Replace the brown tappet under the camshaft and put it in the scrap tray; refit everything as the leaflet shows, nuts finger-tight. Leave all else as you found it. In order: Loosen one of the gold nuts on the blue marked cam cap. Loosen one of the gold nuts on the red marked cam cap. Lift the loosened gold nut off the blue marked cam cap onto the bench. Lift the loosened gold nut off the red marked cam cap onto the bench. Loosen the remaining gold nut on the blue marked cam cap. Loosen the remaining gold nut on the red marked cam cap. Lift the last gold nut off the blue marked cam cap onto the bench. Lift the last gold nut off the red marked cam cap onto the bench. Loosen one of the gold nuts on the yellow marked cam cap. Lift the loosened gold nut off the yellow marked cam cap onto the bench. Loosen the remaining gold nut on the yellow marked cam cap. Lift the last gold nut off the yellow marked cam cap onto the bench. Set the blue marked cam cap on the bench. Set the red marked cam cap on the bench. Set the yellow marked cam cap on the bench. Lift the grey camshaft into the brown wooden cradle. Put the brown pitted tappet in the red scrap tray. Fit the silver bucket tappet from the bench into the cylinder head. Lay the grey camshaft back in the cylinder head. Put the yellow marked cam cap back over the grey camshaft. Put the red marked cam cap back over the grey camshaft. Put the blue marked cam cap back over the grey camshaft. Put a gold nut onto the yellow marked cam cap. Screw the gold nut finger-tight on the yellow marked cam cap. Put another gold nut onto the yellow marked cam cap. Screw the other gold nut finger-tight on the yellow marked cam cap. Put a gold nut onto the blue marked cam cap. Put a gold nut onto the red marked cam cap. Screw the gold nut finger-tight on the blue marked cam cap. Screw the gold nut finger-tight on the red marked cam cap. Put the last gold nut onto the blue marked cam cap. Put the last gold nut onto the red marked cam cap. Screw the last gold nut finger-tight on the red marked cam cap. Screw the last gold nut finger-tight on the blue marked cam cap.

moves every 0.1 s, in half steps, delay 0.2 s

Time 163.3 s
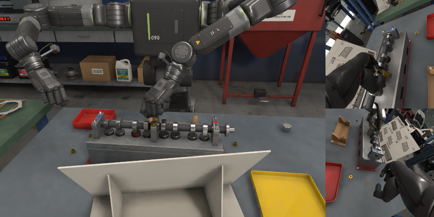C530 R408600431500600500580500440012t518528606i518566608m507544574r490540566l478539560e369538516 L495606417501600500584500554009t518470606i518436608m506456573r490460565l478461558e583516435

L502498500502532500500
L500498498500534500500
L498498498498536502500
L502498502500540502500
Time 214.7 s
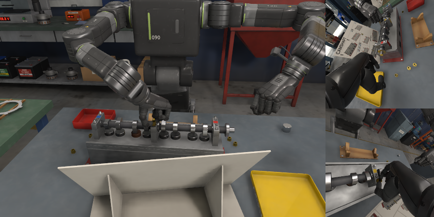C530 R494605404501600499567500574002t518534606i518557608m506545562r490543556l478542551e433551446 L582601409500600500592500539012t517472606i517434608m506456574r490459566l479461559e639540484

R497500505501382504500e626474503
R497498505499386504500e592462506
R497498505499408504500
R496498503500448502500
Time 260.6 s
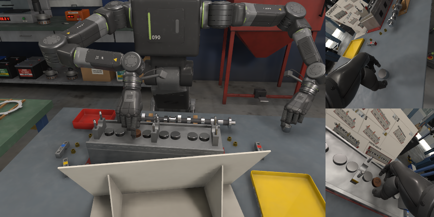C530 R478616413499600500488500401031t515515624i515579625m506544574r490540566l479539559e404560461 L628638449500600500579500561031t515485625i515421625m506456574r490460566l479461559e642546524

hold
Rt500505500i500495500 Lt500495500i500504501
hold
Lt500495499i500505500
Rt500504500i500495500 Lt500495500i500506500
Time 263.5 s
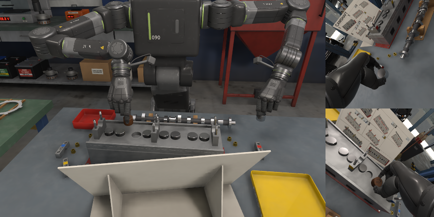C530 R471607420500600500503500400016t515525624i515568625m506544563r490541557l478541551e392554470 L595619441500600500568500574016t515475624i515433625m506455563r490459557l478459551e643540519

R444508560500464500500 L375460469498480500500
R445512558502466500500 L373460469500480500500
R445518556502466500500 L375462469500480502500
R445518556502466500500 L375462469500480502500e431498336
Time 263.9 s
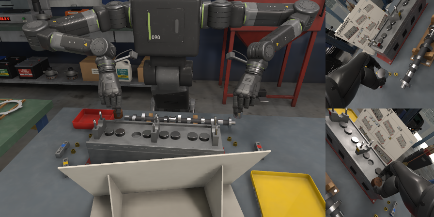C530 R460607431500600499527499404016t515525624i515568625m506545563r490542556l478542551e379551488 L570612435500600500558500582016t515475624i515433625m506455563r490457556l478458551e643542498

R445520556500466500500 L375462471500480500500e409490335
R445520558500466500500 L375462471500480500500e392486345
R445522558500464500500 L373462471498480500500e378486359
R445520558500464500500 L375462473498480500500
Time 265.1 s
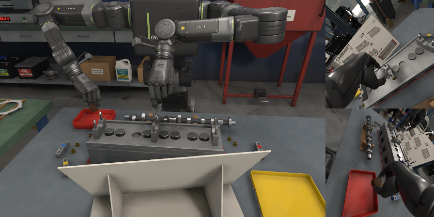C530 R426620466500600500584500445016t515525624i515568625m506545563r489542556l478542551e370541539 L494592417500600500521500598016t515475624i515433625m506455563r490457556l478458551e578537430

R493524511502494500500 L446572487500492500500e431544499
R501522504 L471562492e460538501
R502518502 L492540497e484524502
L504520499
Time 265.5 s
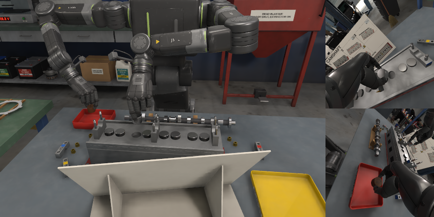C530 R422624471500600500589500454016t515525624i515568625m506545563r489542556l478542551e371540541 L479603413501600500513499599016t515475624i515433625m506455563r490457556l478458551e560543429

hold
hold
R502498500
hold
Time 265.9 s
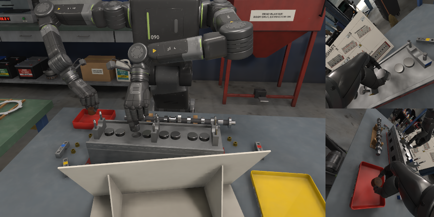C530 R422627471500600500589500454016t515525624i515568625m506545563r489542556l478542551e370540540 L477609413500600500512500599016t514475624i515433625m506455562r490457556l478458551e559546429

hold
R504498499t500514497r500501500
R506496501 L506500501
R506496501
hold
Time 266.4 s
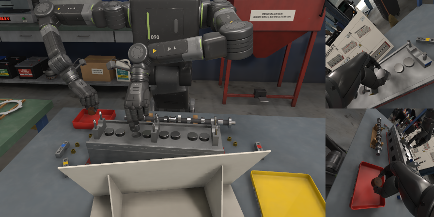C530 R422627471500600501589500454016t515525624i515568625m506545563r490543556l478542551e370540539 L477609413500600500513500599016t514475624i515433625m506455562r490457556l478458551e559546429

hold
R502526500498498502500 L502514502500498502500
R502550500 L500530502
R504558499 L502534500
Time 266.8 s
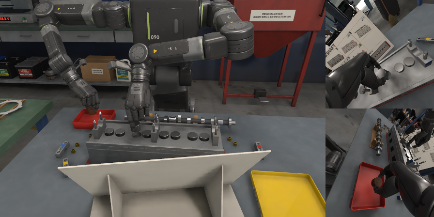C530 R423627471500600500589500454016t514525624i515568625m506545563r490543556l478542551e370540539 L478609413500600500512500599016t514475624i515433625m506455562r490457556l478458551e559547429

R502546500 L502522500
R502526500 L502510500
R502508502 L502502502
hold
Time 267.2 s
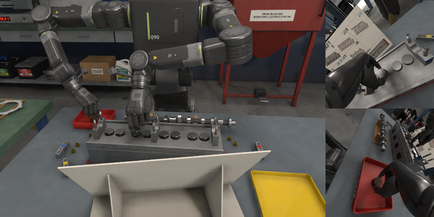C530 R423638471500600500589500455016t514525624i515568625m506545563r490543556l478542551e369543533 L478615413500600500512500599016t514475624i515433625m506455562r490457556l478458551e559550429

hold
hold
L502508500
L502514500
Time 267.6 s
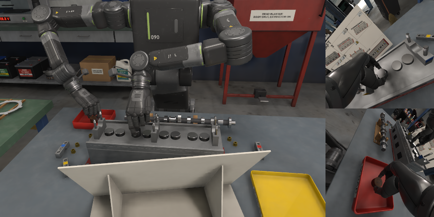C530 R423638471500600500589500455016t514525624i515567625m506545563r490543556l478542551e369543533 L478615413500600500512500599016t514475624i515433625m506455562r490457556l478458551e559551429

L502512502
hold
hold
Rt501511498i502490498 L502500500t502489498i502511498
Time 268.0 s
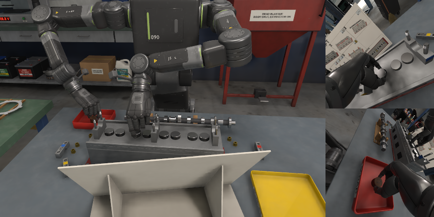C530 R423638471500600500589500455016t514525624i515568625m506545563r490543556l478542551e369543533 L478617413499600500512500599016t514475624i515433625m506455562r490457556l478458551e559552430

Rt500504499i500497499 Lt501496499i501504499
Rt500499500i500501500 Lt500501500i500499500
R502496500t500499500i500501500 L502496500t500501500i500499500
R502480500t500498500i500501500 L502478500t500502500i500498500
R504462499500502500500t500498500i500502500 L504456501t500502500i500498500e501470496
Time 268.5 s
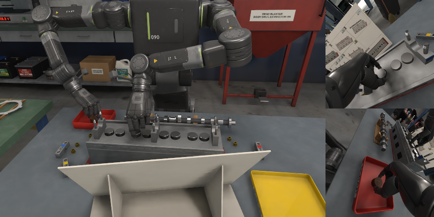C530 R423638471500600500589500455018t514524624i515569625m506545563r490543556l478542551e369543533 L478617413499600500512500599018t514476624i515432625m506455562r490457556l478458551e559552430

R509452495500506502500t500494500i500506500m500500502r500499501l500499501 L517438508504500499500t500505500i500494500m500500502r500501501l500501501
R519456489503512504500t501495500m500499505r500500503 L532432516506500499500i500494500m500501506r500501502l501503503
R535468479505522507500m500500506r500499504l501498505 L554436525512500498500t501503500m500502507r500502506l500501504
R550478469508530511500m500500506r500497504l501499504 L569440531514500498500m500501508r500501504l501502504
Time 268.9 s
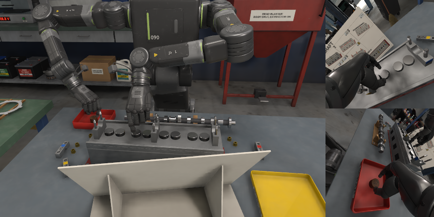C530 R423632471499600500589501454022t514521624i515572625m506545563r490543556l478541551e370542536 L478610413500600501512499599022t514479624i515429626m506455563r490457556l478458551e560548429

R559486460510538513500m500500506r500498506 L571452531514500498500t501501500m500500506r500503504l500501505
R561488457512542513500m500499505l500499505 L560466526514500498500r500502503e553476507
R562490455512544513500r500500504 L552476523512500496500m500500502r500501503l500500504e541480506
R564490453512546513500l501499503 L554490525512500498500m500500501r500500502l501500502e548490510
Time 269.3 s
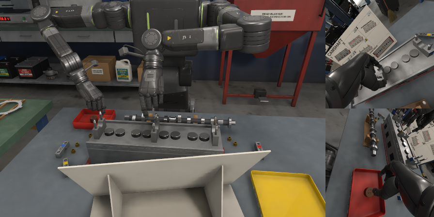C530 R431628466493600506578509439027t515518624i515576625m506544571r490540561l478540555e369544529 L490599419500600508512492599026t515482624i515424626m506457572r490459561l479461556e572542429

R568492452514550512500l501500501 L567514531514500498500m500500501r500500502
R571488462514550510500r500500501 L582534537518500498500r500500502
R570490480515546508500 L595552544520500497500
R567492505515542508500 L597558547520500497500r500499501
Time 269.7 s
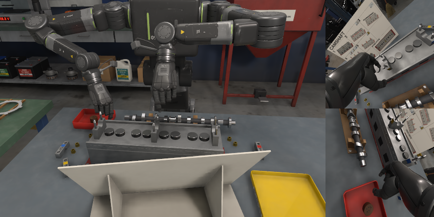C530 R443626457488598517555521419027t515518624i515576625m506543574r490540565l479539559e372551508 L501597425501599516511484598027t515482624i515424626m506457574r490461564l479461559e583540431

R568494523517542506500 L600560549520500497500e595526545
R572496522517546506500 L600562549520500497500e590520552
R574500508519548503500 L600562549522500497500
R570506494519546503500e569530416 L597562547522500497500
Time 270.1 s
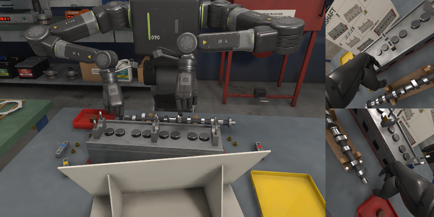C530 R457625457491595531527532409027t515518624i515576625m506543574r490540566l479539559e380558488 L520608434503596529511470595027t515482624i515424626m506457574r490460566l479461559e600546439

R561512490518542502500 L591560542520500497500
R546522496514532500500 L574562540514500498500
R529536508508520499500 L550564540510500499500
R513542518 L528562539
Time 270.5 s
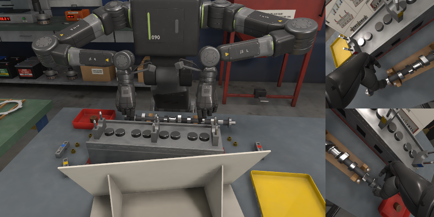C530 R471626457500590544498544410027t515518624i515576625m506543574r490540566l479539559e393564473 L539620444504590543510457590027t515482624i515424626m506457574r490460566l479461559e617550451

R503542524 L511554533
R500532518 L503538524
R499516510 L499518510500500498500
hold
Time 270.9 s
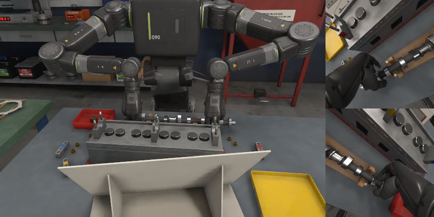C530 R475633460505588547490547412027t515518624i515576625m506543574r490540566l479539559e397571471 L546633451505588547510453588027t515482624i515424626m506457574r490460566l479461559e622555458

hold
hold
hold
hold
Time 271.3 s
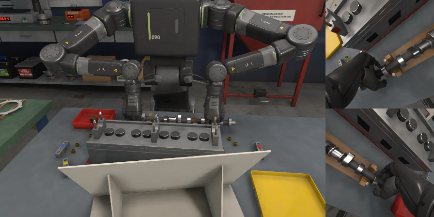C530 R475635461505588547490547412027t515518624i515576625m506543574r490540566l479539559e397572472 L547635452505588547510453588027t515482624i515424626m506457574r490460566l479461559e622557458

R496498503500502500500 L496498501
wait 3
Rt500503500i500497500 Lt500497500i500503500
Rt500505500i500495500 Lt500495500i500505500
Li500505500
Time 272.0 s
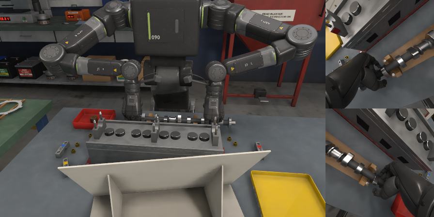C530 R475635461505588547489547412027t515518624i515576625m506543574r490540566l479539559e397572472 L546635452506588547510453588027t515482624i515424626m506457574r490460566l479461559e622557457

Rt500504500i500495500 Lt500496500i500505500
Rt500504500i500495500 Lt500496500i500506500
Ri500495500 Li500506500
Rt500504500i500495500 Lt500496500i500506500
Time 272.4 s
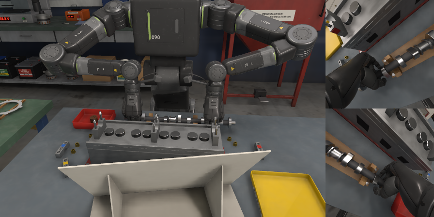C530 R475635461505588547489547412019t515523624i515571625m506543574r490540566l479539559e397572472 L546635452505588547510453588019t515477624i515430626m506457574r490460566l479461559e622557457

Rt500504500i500495500 Lt500496500i500506500
Rt500504500i500495500 Lt500496500i500506500
Rt500504500i500495500 Lt500496500i501506500
Rt500504500i501494500 Lt500496500i500501499
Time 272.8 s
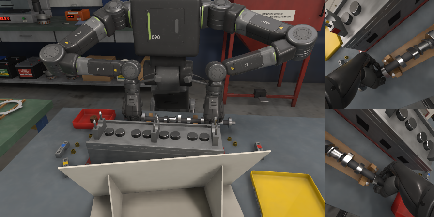C530 R475635461505588547489547412013t515526624i515566625m506543574r490540566l479539559e397572472 L546635452505588547510453588012t515473624i515436626m506457574r490460566l479461559e622557457

Rt500504500i500499500 Lt499500500i500503499
Rt500504500 Lt501488496i502516495m500500499r500500499l500500499
Rt501511496i502486495m500500499r500500499l500501499 Lt502475491i505528489m500500497r500500497l500500498
Rt502523491i505473489m500500497r500500497l500500498 Lt504466485i507536482l501500497
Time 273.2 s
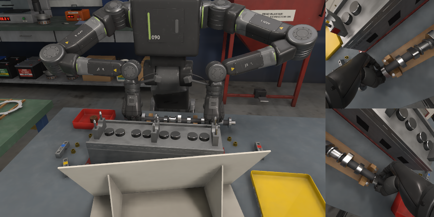C530 R475635461505588547489547412008t515530625i515563626m506543574r490540566l479539559e397572472 L546635452505588547510453588009t515471625i515438626m506457574r490460566l479461559e622557457

Rt504532485i507464482l501500497 Lt504468486m500500497r500500497
Rm500500497r500500497l501500497 Lt504468486m500500497r500500497l501499497
R500496500m500500497r500500497 Lm500500497
R500492500m500500497r500500497l501500498 L498492500m500500497r500500497l500500498
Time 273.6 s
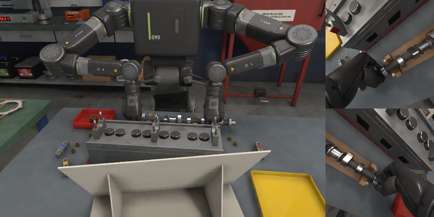C530 R475636461505588547489547412004t516533624i516560625m506544571r490540563l479539557e397572472 L546636452506588547510453588005t515468624i516441626m506456571r491460563l480461556e622557457

R498476500500500498500m500500497r500500497l500500498 L498478502m500500497r500500497l500500498
R498454502 L499456504500502502500
R498424500m500500497r500501497l500500498 L497424505m500500497r499499498l500499498e510460503
R498400498 L496396499498502500500
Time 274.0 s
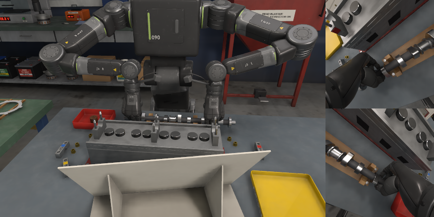C530 R475634461505588547489547413003t516534623i516560625m506544568r490540560l479539554e397572473 L546634453506588547510453588005t515468624i516440626m507456567r491460559l479461554e622557457

R492390483496500501500m500500497r500501498l500501498e491440481 L492386483494500501500m500500497r499499498
R485392466492500501500e488436484 L483390464492500501500
R479402448488500502500m500501498r500501498e486438490 L477400449490500501500m500499498r500499499l500499499
R473408439486500502500e484446498 L471406437488500502500
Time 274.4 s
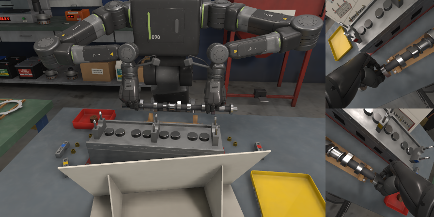C530 R474616459505589545489546412003t516534623i516560625m506544565r490541558l479540552e395564470 L545616451505589545511455589005t516468624i516440626m507456564r490459557l479460552e624548458

R470414431486500502500m500501498r500501499l500501499e482448502 L470412431484500502500
R470420429484500502500e488452502 L468418428482500502500r500498499
R469438423476500503500r499502499e487464506 L469436423476500501500
R470460417470500502500e489480510 L468456418470500504500
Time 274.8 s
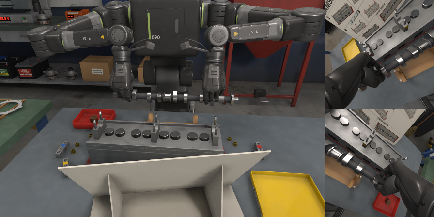C530 R469600446504593537489537408004t516534623i516560625m507545563r490542556l478541551e392553469 L540600438504593537511463592005t516468624i516440626m507455563r490459557l478459551e621541454

R469478409464500503500e489492512 L468476412464500505500
R469486407462500505500e487500512 L467484408462500505500
R471494421466500505500e489504512 L471494419466500505500i507536481
R477506438472500504500e493510509 L477504437472500504500
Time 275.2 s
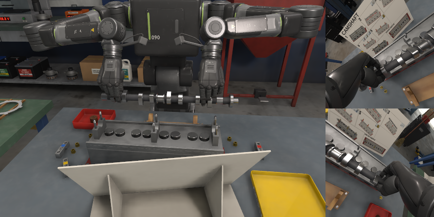C530 R463593428502598518488518402004t516533623i516560625m507545562r490543556l478541551e390548471 L534593420502598518512482598005t516468624i516440626m507455563r490457556l478459551e616537449

R487528461482500502500e497518506 L485526462480500503500
R495546480488500502500e497526506 L493544481488500502500
R499552496e499528506 L497550494
R500542502e503524504 L500542500
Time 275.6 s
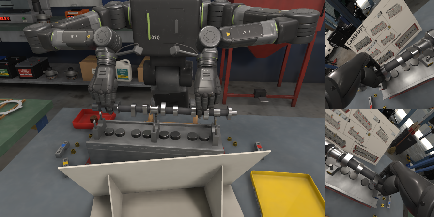C530 R458598416500600502488502401004t516533624i516560625m507545562r490543556l478541551e389550472 L530598407500600502512498599005t516468624i516440626m507455563r490457556l478459551e612540446

R500520502e500512502 L501520504
R501504504e500504500 L501502504
Re500498500
hold
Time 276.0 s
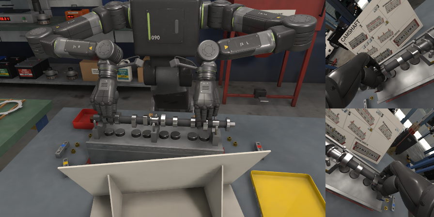C530 R458606415500600500488500401004t516533624i516560625m507545562r490543556l478541551e389555473 L530606407500600501512499599006t516468624i516440626m507455563r490457556l478459551e611545445

hold
R503504504 L501502504498500500500
R503512504 L501512504
R503516506 L501516504
